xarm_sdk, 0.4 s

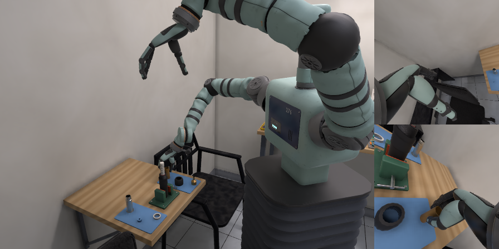R 445 -375 48, 0 0 -100, 100 1 0, 16, tips 13 25 104, 20 53 105, 5 53 105. L 478 101 613, 0 0 -100, -100 0 0, 81, tips 13 10 103, 18 -89 104, 3 -90 105. Base. Camera 546 729 722, -17 -91 -36, -98 20 -3
right.set_servo_cartesian([444.8, -374.8, 48.3, -179.9, 0.0, 90.3])
right.set_gripper_position(166)
right.move_thumb(13.3, 24.8, 103.9)
right.move_index(19.9, 53.3, 105.0)
right.move_middle(5.1, 53.1, 105.0)
left.set_servo_cartesian([478.1, 101.0, 612.7, -179.9, -0.1, -90.0])
left.set_gripper_position(850)
left.move_thumb(12.7, 10.3, 103.3)
left.move_index(17.8, -89.0, 104.3)
left.move_middle(3.4, -89.5, 105.2)
base.move(0.0, 0.0, 0.0)

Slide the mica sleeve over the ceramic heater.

right.set_servo_cartesian([449.9, -351.5, 98.1, -179.9, 0.0, 90.3])
right.set_gripper_position(6)
right.move_thumb(13.3, 33.8, 101.9)
right.move_index(19.1, 48.4, 103.9)
right.move_middle(5.1, 47.2, 103.1)
left.set_servo_cartesian([477.9, 101.1, 612.7, -179.9, -0.1, -90.0])
base.move(0.1, 0.0, 0.0)
